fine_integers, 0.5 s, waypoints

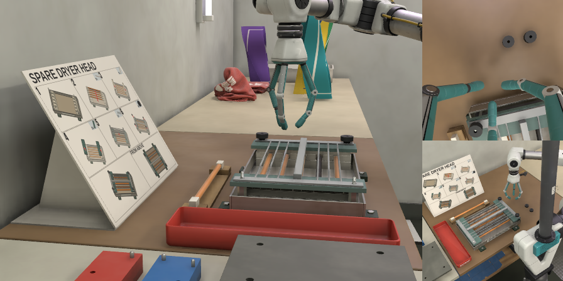R 494 -190 78, -1 0 -100, -74 67 0, 34, tips 0 -23 199, 20 12 199, -20 11 199. Camera 368 1149 325, 22 -95 -21, -97 -23 0
49436,-19025,7848,12661,-28690,-2,3406,0,-2346,19910,2037,1174,19915,-2044,1123,19914

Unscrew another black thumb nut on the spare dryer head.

54500,-11499,10478,-3113,-31252,22,3418,0,-2352,19907,1972,1173,19905,-2113,1109,19908
